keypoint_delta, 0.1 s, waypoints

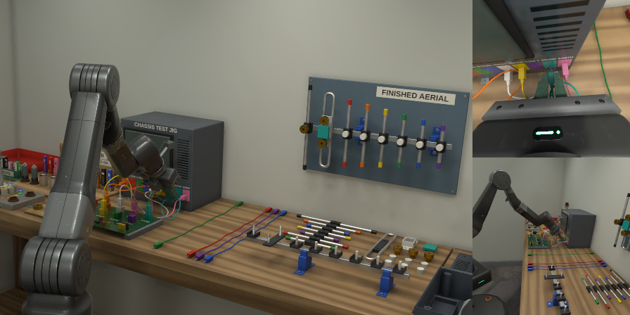R -179 582 1859, 33 75 57, 86 0 -50, 12. Base. Camera 644, 1 24 97, 100 -4 0

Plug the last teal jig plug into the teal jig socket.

R501499502511500494490500506 B500500500
